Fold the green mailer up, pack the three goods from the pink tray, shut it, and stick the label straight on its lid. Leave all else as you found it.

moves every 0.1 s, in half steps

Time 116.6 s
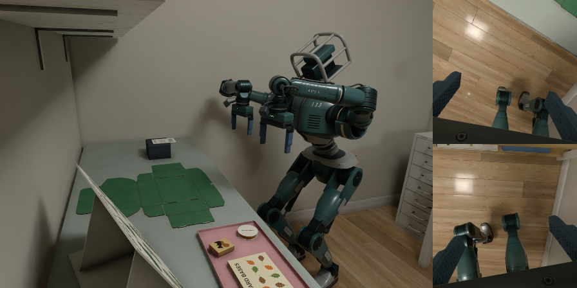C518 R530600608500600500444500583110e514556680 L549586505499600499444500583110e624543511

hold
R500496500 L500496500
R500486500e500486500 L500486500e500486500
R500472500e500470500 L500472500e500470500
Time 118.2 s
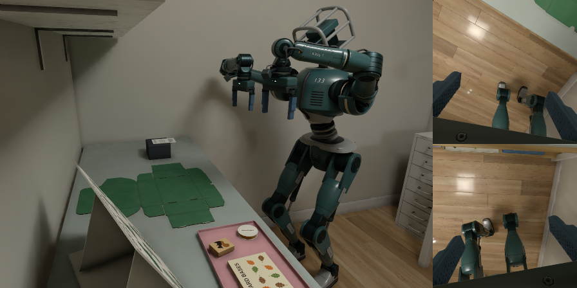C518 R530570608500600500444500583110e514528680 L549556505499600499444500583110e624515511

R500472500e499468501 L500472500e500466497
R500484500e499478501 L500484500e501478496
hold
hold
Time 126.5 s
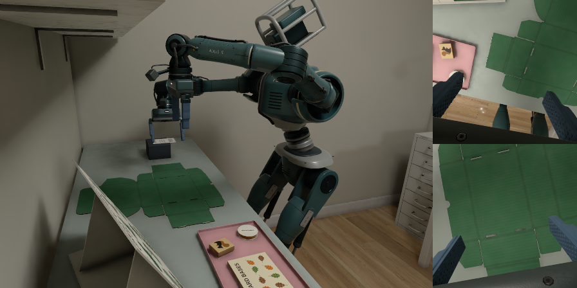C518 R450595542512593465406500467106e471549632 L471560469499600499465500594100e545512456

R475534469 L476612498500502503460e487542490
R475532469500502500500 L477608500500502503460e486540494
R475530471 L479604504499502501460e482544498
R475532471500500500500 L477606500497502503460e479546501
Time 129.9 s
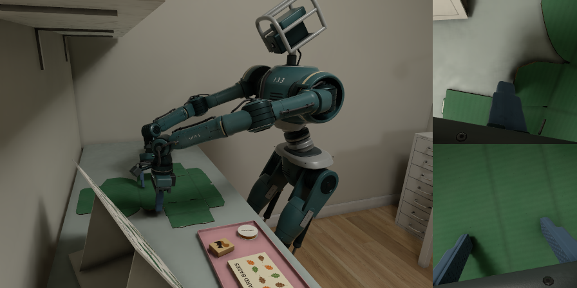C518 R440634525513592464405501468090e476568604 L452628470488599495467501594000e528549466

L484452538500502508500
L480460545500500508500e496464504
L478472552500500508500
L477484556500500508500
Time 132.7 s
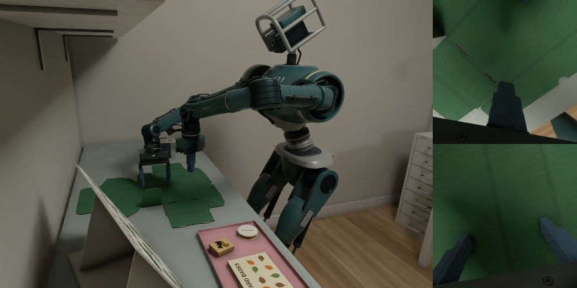C518 R440634525513592464405501468090e476568604 L478611510499600500564501577000e531533463

L579524546500558497500e509494492
L583536556500558497500
L589544564500558497500
L587548563501554499500
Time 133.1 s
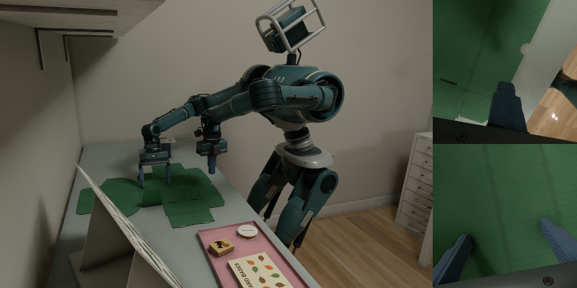C518 R440634525513592464405501468090e476568604 L497619523500600500591500541000e531534462

L553532540500534500500
hold
L497502500501500499500
hold
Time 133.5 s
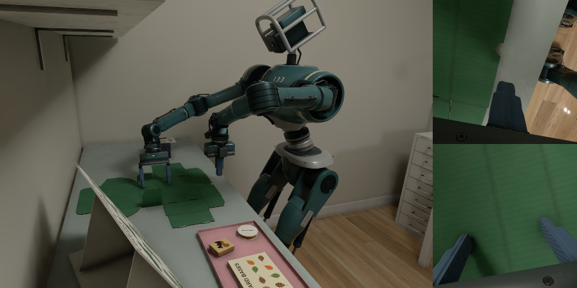C518 R440634525513592464405501468090e476568604 L502622526500600500595500532000e530536463

L497506500
L499528499
L497550497e491520508
L497554497e491524508
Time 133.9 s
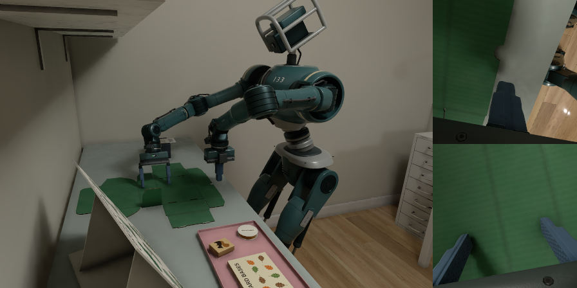C518 R440634525513592464405501468090e476568604 L502629526500600500595500532000e529539464

L496546499
L496536499
L496526499
L490514496
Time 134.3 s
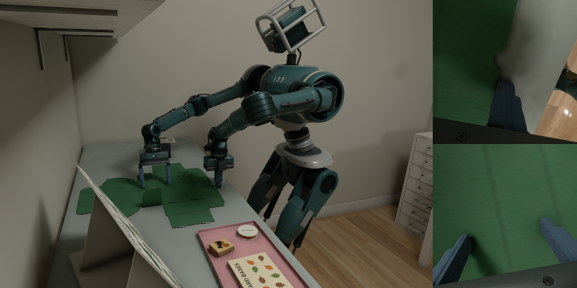C518 R440634525513592464405501468090e476568604 L501635526500600500595500532000e528543465

L486506494
L479506493
L477504491
L477502491
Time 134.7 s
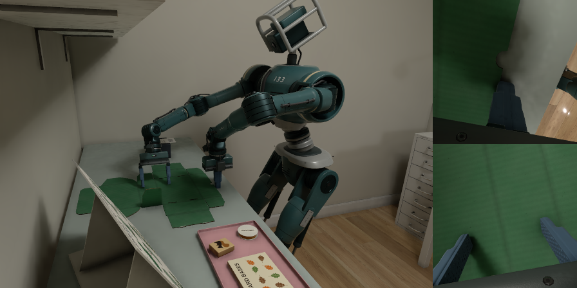C518 R440634525513592464405500468090e476568603 L500635526502600501595498532000e528544465

L475496491
L476486493
R506528500 L476474496
L473466496
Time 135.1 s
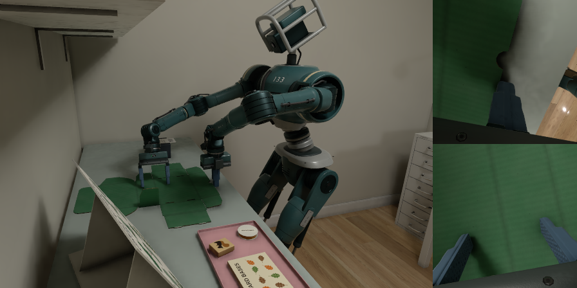C518 R440634525512592464405500468089e476568603 L499632525502600500595498532000e528543465

L469462494
L460456491
L452452488e501466501
Re501506501 L442458484e501472501
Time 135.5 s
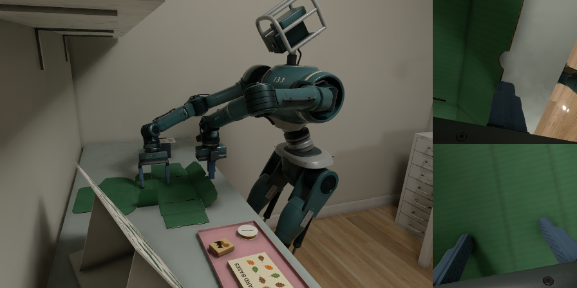C518 R439634525512592464405500468088e476568603 L493623523502600500595498532000e529537465

L435472480
L432488474
L432506471
L437524470
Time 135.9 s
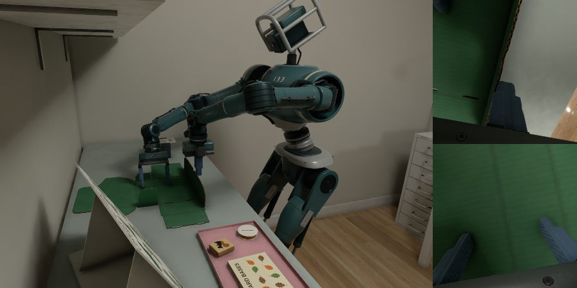C518 R439634525512592464405500468088e476567603 L480620518501600500595499532000e528536466

L444528474
L452532477
L461542477e486524517
L472546480500500500500e491520514
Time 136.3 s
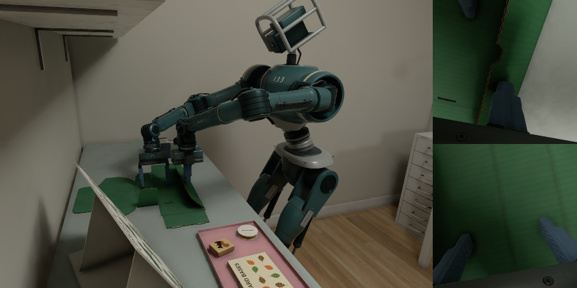C518 R439634525512592464405500468088e476567603 L471626514500600501595500532000e525542469

L483538483e493522510
L499504484e504500493
Re501512504 L516468485e516474479
L533434479e529452463
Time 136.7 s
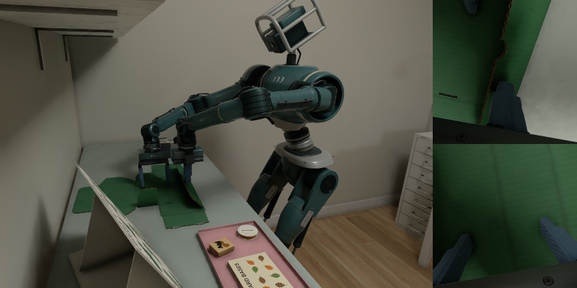C518 R440634525513592464405501468089e476567603 L473622512500600501595500532000e526540468

L550418479499498501540e541442454
L572446474496500510540
L594484470493500518540
L612508466491500523540
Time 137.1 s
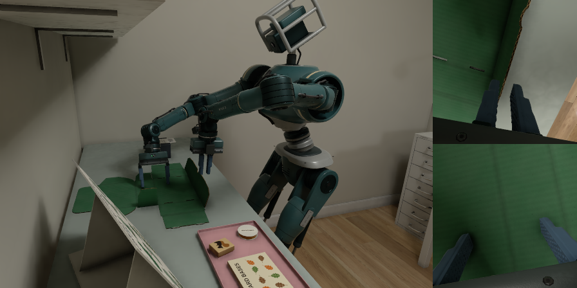C518 R440634525513592464405501468089e476567603 L491613506490599497594511532021e538531456

L618518466490500524540
L601524466493500524537
L570532465493500521500
L527560465496500513500
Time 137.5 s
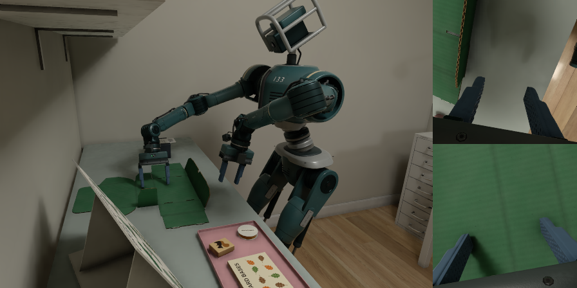C518 R440634525512592464405500468089e476567603 L510619499473596491591529531057e555533444

L490580467e513556487
L485558479e504546496
L493522490
hold
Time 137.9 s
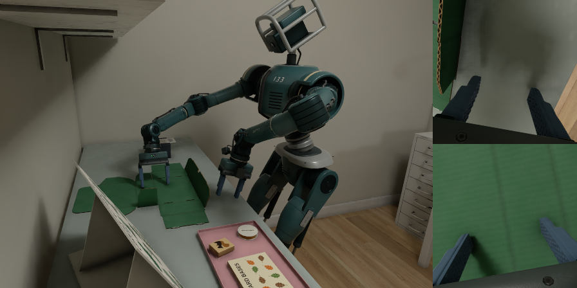C518 R440634525512592464405500468089e476567603 L508629495472596491591529531062e557541442

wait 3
L497502500
hold
L497502500
hold
hold
L470512484497504508500
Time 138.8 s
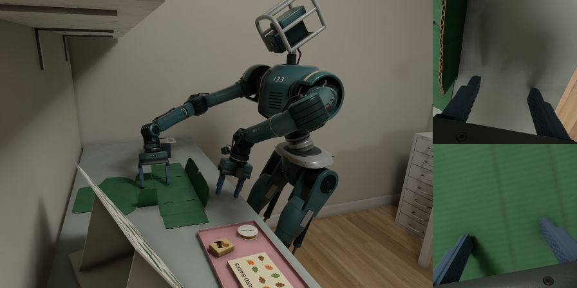C518 R440634525512592464405500468089e476567603 L508628495472596491591529531062e557541442

L445520470494506514500
L435510471496504510500
L434496484
L435488505e462488521
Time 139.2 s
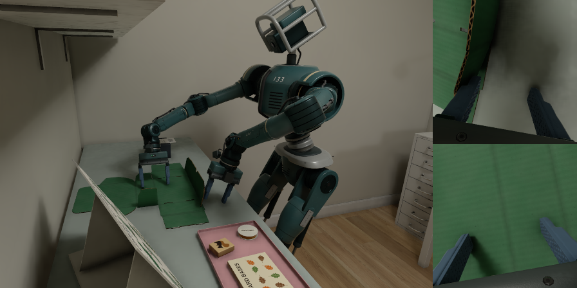C518 R440634525512592464405500468089e476567603 L495630490465593489589536527062e554542444

L440486528e449490528
L456488549e449498533
L473496558500500500460e449504533
L485504556503500494460e454504534
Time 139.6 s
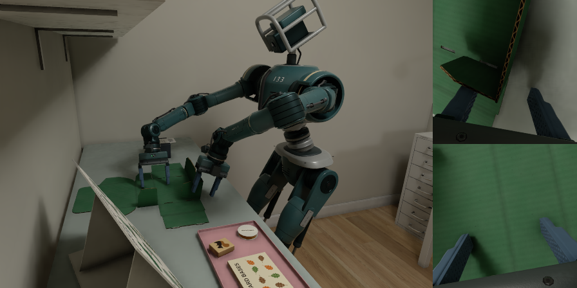C518 R440634525512592464405500468089e476567603 L486628500465593489589536527060e543541451

L492506549504502487460
L486504537506502480460
L476498524507500473460
L474496514510500470467
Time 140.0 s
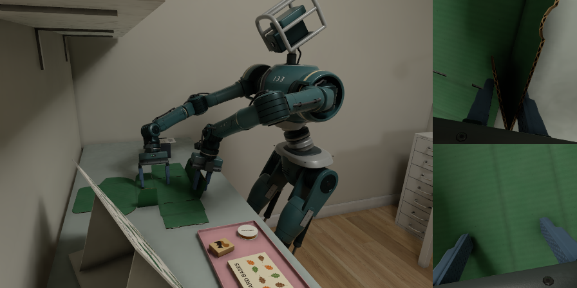C518 R440634525512592464405500468089e476567603 L482628508479598493593522528024e535541458

L480496508510500473500
L490498504506500483500
L491498503501500496516
L491496503
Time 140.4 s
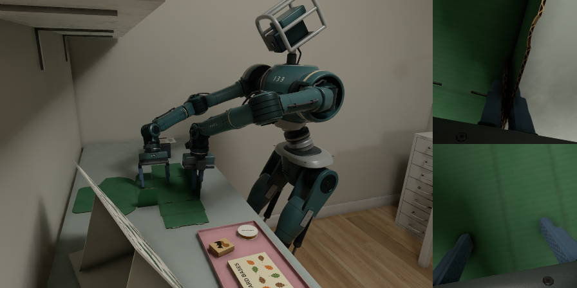C518 R440634525512593464405500468089e476566603 L480628509493600498595508529013e532542461

L492496500
L493496496
L493490496
L497468494
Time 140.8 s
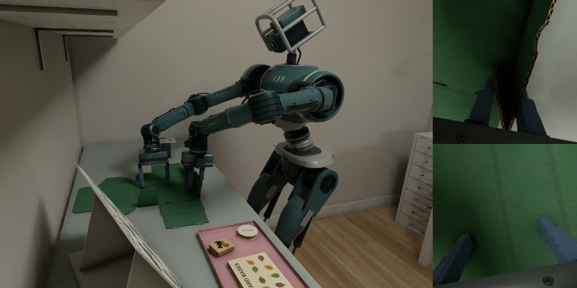C518 R440634525513592464405500468089e476567603 L479626509492600497595509529026e532541461

L503444494e513466487
L504436496e514456489
R507520501501500501473 L503440497501500499540
R506482506503500503500 L496462496501500499540
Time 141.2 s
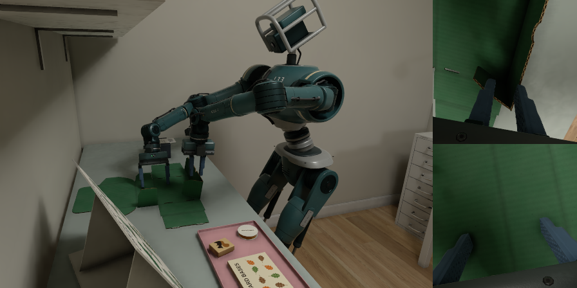C518 R440634525512593464405500468088e476567604 L480613508492600497595509529029e535534459

R506436514507500504500 L490484496500500500540
R515398524517504514500 L482496496500500500538
R536398537528508520500 L476498496503500500500
R552434547527508521500 L466510497516500502500
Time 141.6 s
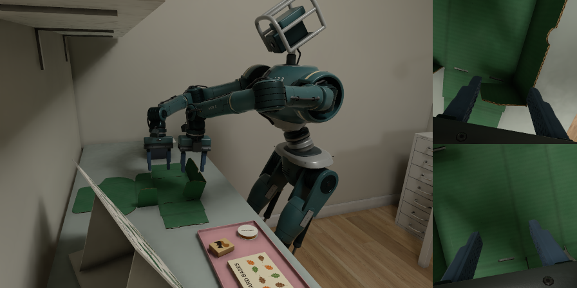C518 R444616530503597476404495471062e472556612 L476610507492600498595508529065e534533459

R563472556520506520500e491460554 L453524501533502502500
R579496566513502518500e497474568 L432556516548502503500
R591504576507502518500 L419578529555502505500
R601512583504502518500 L445558521538502505500
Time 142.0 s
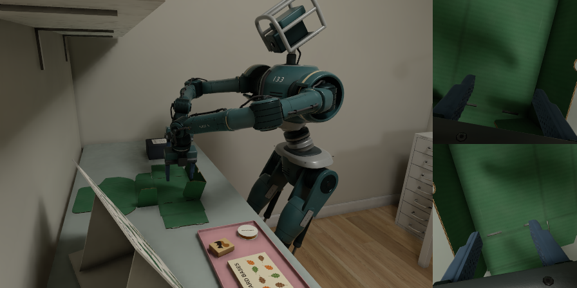C518 R461613544486598486405483473062e471550626 L462621510490595530596500529076e533549461

R607514586503502517500
R601516583504500516500 L499500501
R586520576506500517500e508508537
R560524564506502517500e505508526
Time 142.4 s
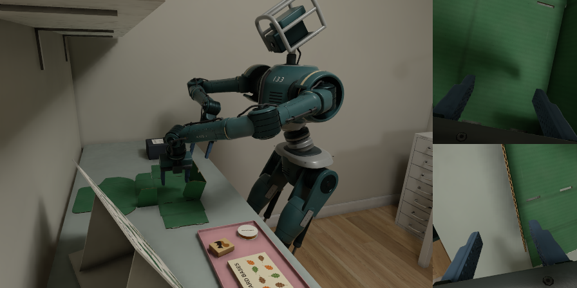C518 R482616562472595488408470473062e473551638 L460624511489593536596500529076e532552461

R533528551504502516500
R497556534
R469578520500500503500
R472556508
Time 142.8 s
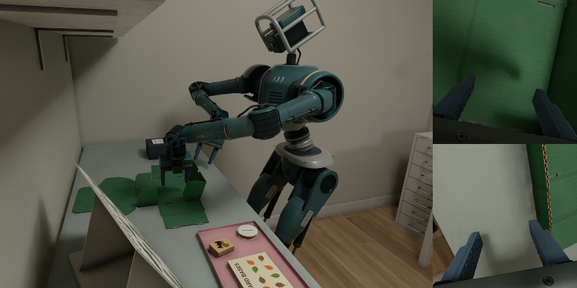C518 R482627570465593489411464473062e475557643 L460624511489593536596500529076e532552461

R491518503
hold
R500500500
hold
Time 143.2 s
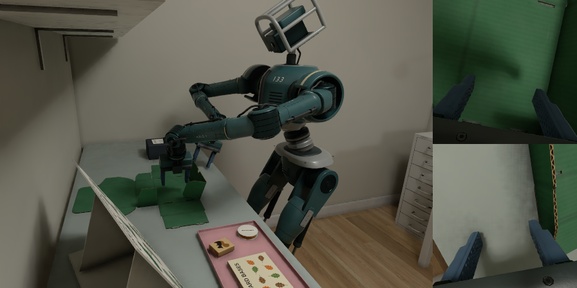C518 R481630571465593489411463473062e475558644 L460624511489593536596500529076e532552461

hold
hold
L501500501
hold
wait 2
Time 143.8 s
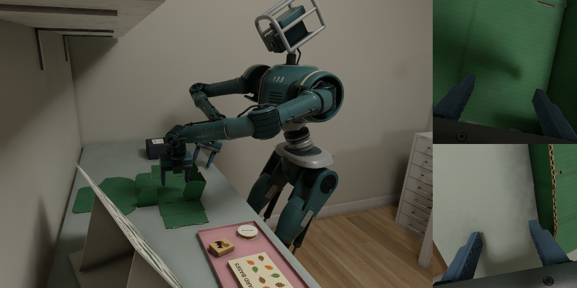C518 R481630570465593489411463473062e475558644 L460624511489593536596500529076e532552461

R499504501 L497532506
R496506501 L496562510
R492506500 L497560508
R489504500 L499542501e494516511
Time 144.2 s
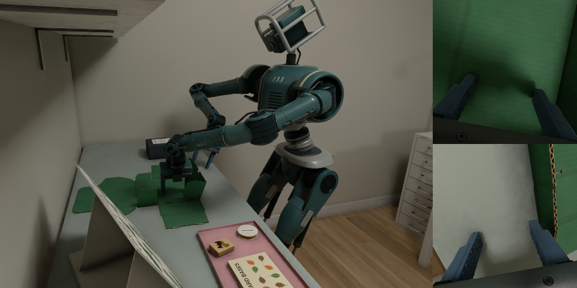C518 R480631571465593489411464473062e476558644 L460633512489593536596500529076e531558464

R486500497 L500528500
R479500493 L503530500
R458498485
R444494477
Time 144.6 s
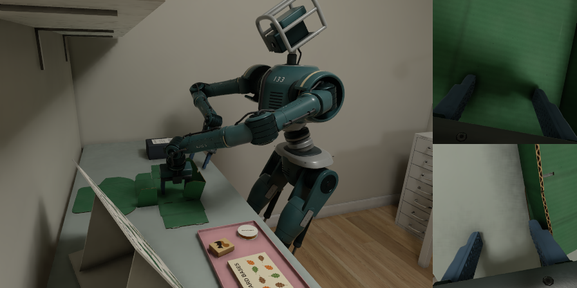C518 R475630569465593489411463473062e475557644 L459634512488592536596501529075e531558465

R447488460e488484467 L503530500
R462486445
R486488435500500500500
R506496435501500499460
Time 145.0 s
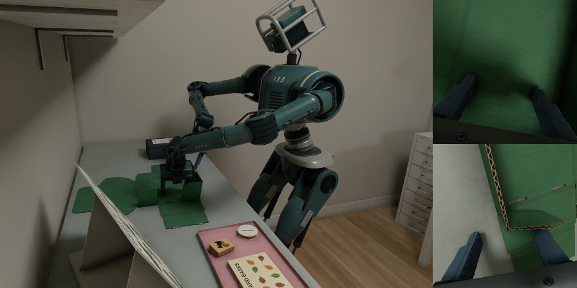C518 R468628558465593490411464473062e472555634 L459634512488592536596501529075e531558465

R519502442501500493460
R522508454504500487460
R509504460506500480460
R493498465507500473462
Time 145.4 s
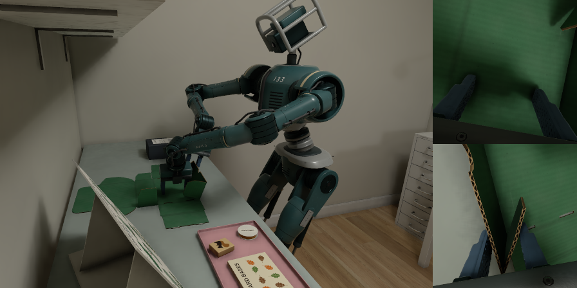C518 R471628548473596493408472473029e471557623 L459634512488592536596501529075e531558465

R485496473507498470500
R486498480507498473500
R487498487504500484500
R490496490499500496516
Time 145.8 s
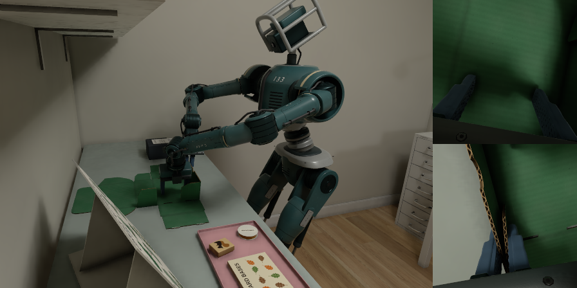C518 R470628545493600499404493472009e471557618 L459634512488593536596501529075e531558465

R492496489
R490496493
R492496497
R492488500
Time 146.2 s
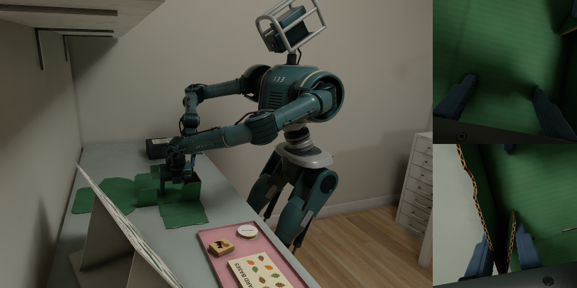C518 R469626543492600497405491471026e471556617 L459634512488592536596501530075e531558465

R496454501e494468506
R497422506500502500474
R494428508499514499500
R486456511499528499500
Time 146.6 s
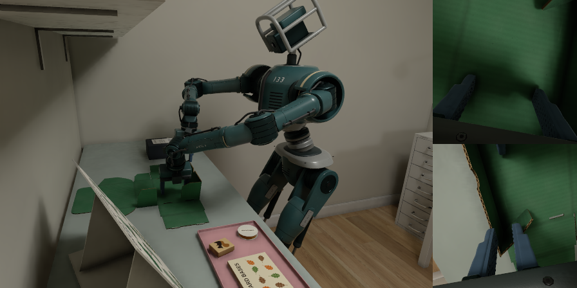C518 R468613544491600497403491476016e470549620 L459634512488592536595501530075e531558465

R465482515497544497500
R443498519496556496500
R425504523496562496500
R415504525494562497500
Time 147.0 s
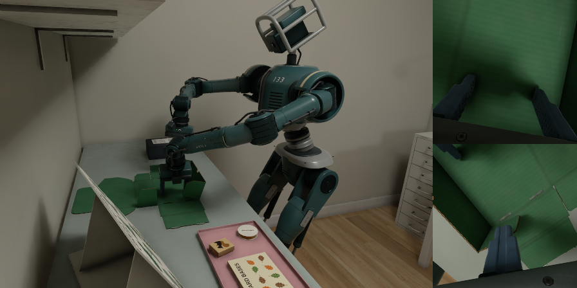C518 R457611548492600498401493515000e470549623 L459634512488592536595501530075e531558465

R416504526496562499500e501500513
R419504526496562499500e500496506
R426510525496562496500e500502500
R430518526496562496500e501512499
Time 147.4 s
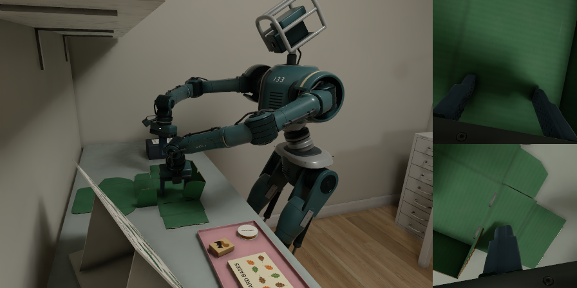C518 R440612554492600498420495560000e470550625 L459634512488592536595501530075e531558465

R432528525496562499500e501512496
R433536526497562497500
R435540528496562496500
R439540526494558497500
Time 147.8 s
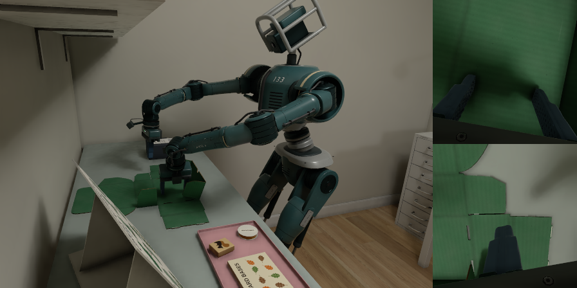C518 R426618560493600498457499590000e471553622 L459634512488592536595501530075e531558465

R462528515499536499500
R486510506
hold
hold
